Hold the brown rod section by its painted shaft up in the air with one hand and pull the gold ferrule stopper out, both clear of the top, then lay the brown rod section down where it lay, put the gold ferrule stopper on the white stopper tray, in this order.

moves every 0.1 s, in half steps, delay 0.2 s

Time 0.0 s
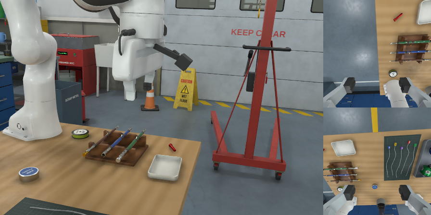C517 R488541402500600500470500405080e376465366 L490550524500600500469500405080e382448518

hold
R497502504500496500500 L498502496500504500500
R493504508502492499500 L493506490500508500500
R487510514504482498500 L484514481498516501500
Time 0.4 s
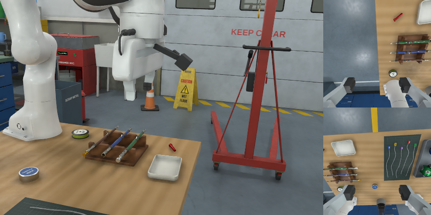C517 R488541403500600500471500404080e376465366 L490550524500600500468500405080e382448518

R481514521504472498500 L474520471498526501500
R475518526505466497500 L468524464499534503500
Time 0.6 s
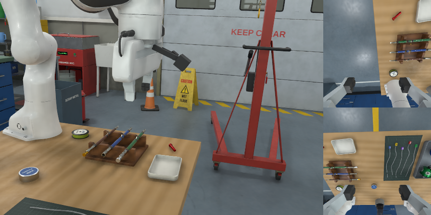C517 R487542404501600501474501403080e376464366 L489551523500600500465500406080e381448518

R472516530507464496500 L468524463499536503500
R473518527507464496500 L466526464496536502500
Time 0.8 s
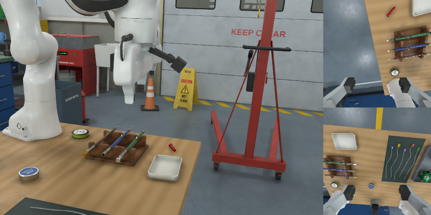C517 R485544406501600502486503401080e375464366 L485553519499600499455499411080e380448518

R472520528505464497500 L467526461496536502500
R474518529505464497500 L467526461498536501500
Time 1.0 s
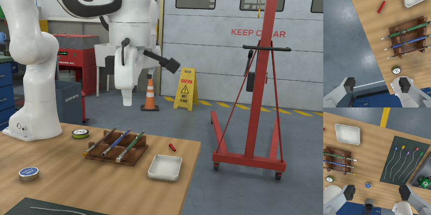C517 R481546410502600506504506400080e372462365 L481557514498600499439498421080e378448518

R472518530506464495500 L467526461496536502500
R472520528506464495500 L465528462496534502500
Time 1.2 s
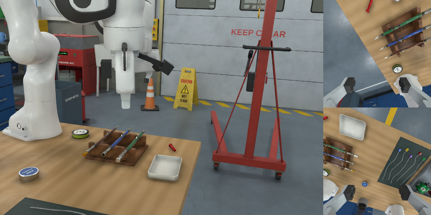C517 R479548412502600508515507401080e372461365 L478559511497600498431497427080e377448518

R472518530506464495460 L467528461496534502460
R472520530505464493460 L467526461496536502460
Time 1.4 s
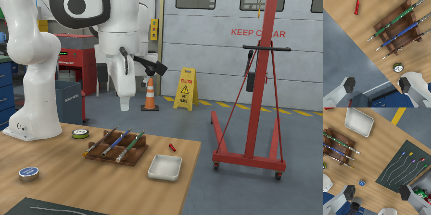C517 R475550417503599511533509406080e370460365 L473563506496600498420496440080e375449519

R472518530505464493460 L467526461496536500460
R474520529505464493467 L466528464496536500473
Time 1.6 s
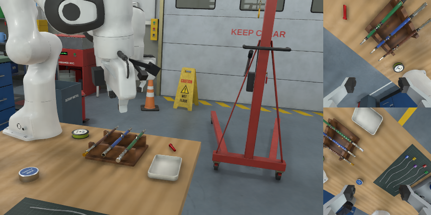C517 R472552420504599513546510412068e369460365 L470566501495600497412495452063e375449520

R474518529505466493500 L468530463496536500500
R472518528505466493500 L468532463496536502500
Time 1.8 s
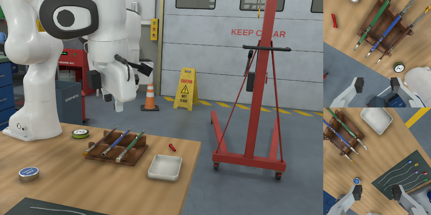C517 R470554422504599515555510417047e369460365 L467568498495600496408494462042e375449520

R472518530504464491500 L468534464496536502500
R472520530504464491500 L470536468494534501500
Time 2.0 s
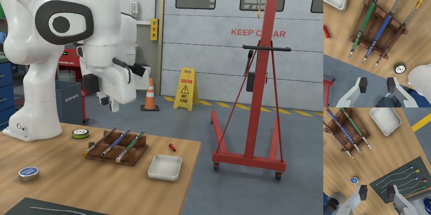C517 R467556426505598518566510426035e368459365 L463571494495600496403494476036e376449521

R472520530506464490500 L470538468494534501500
R473518527506464490500 L474540471496534500500
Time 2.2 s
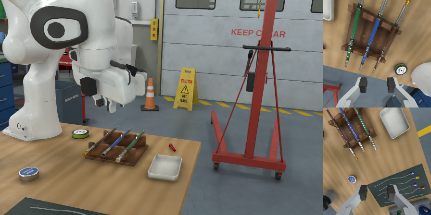C517 R464558429506598520577509436035e367459365 L460575490493600496401493490036e378448520

R473520527504466491500 L477542478496534500500
R474518529503468489500 L483540484496528500500
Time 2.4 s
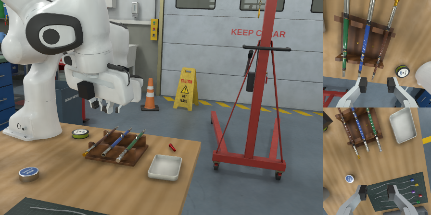C517 R461560432506597523585507448035e367459365 L457580487493600495400493503036e381448520

R475518526503470489500 L490534489496522500500
R482512518504478494500 L495524496498514501500
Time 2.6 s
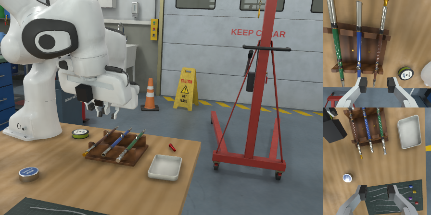C517 R458562435507597525592504460035e367459366 L454584484492599494402493516036e386448518

R489508510503486496500 L499512498498508501500
R496502505
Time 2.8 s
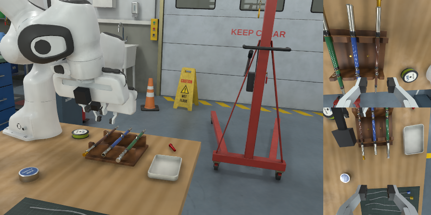C517 R455564438507596528596501472035e367459366 L453588484491599494403493524036e392448516

L500500500
hold
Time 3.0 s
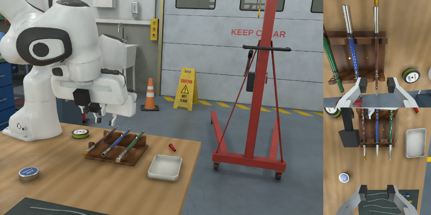C517 R454565439508596528597500475035e367459366 L453589483491599493404493526036e392448515

hold
L500502500
L499516498
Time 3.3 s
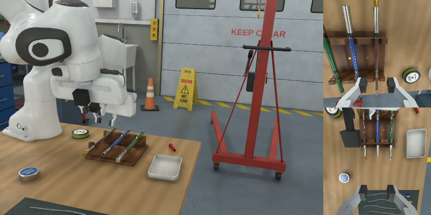C517 R454565439508596528597500474035e367459366 L453589483491599493404493526036e392448515

L498532496
L496546497500498500500
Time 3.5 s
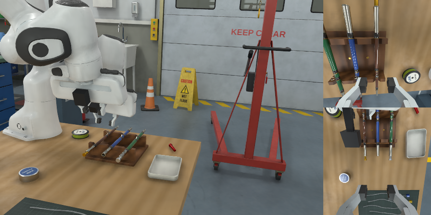C517 R454565439508596528597500474035e367459366 L453589483491599493404493526036e393448515

L496554497
L496550497
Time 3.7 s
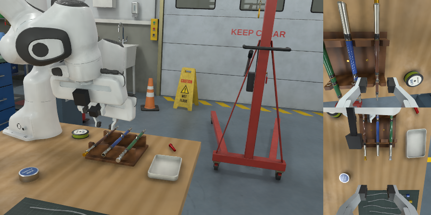C517 R454565439508596528597500474035e367459366 L453593483491599493404493525036e397449513

L496536497502500499464
L496520497
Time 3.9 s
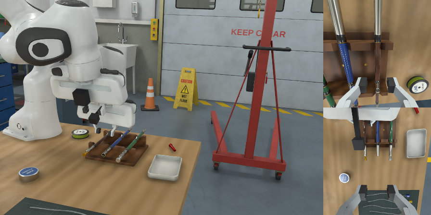C517 R454565439508596528597500474035e367459366 L453599483490599493403492525036e404451507

L497512499
hold
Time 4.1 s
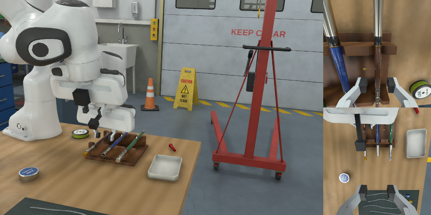C517 R454565439508596528597500474035e367459366 L452603482491599493403493525036e409453503

hold
hold
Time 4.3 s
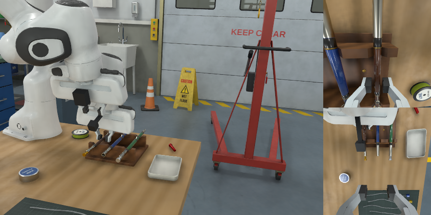C517 R454565439508596528597500474035e367459366 L452604482491599494403493525011e410454502

hold
hold
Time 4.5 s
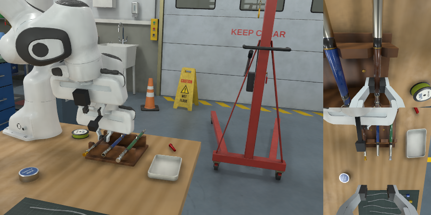C517 R454565439508596528597500474035e367459366 L452604482491599494403493525008e410454501

hold
R502502508 L500494500
R505504518 L500488500
R506506530 L502476499
